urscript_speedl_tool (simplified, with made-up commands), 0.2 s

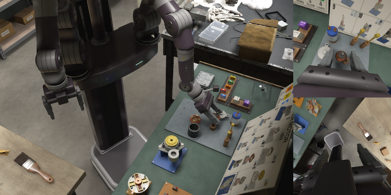R -308 764 666, 0 100 0, -93 0 -37, 94. L 288 1047 856, 65 71 -28, -39 0 -92, 51. Base. Camera 1119, -3 73 68, 100 4 0

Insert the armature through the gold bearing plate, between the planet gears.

right: speedl(in_tool([0.001, -0.001, 0.000, 0.00, 0.00, 0.00]), a=5)
right: rq_move(0)
left: speedl(in_tool([-0.039, -0.001, 0.040, 0.00, 0.00, 0.00]), a=5)
left: rq_move(117)
set_base([0.000, 0.000, 0.00])
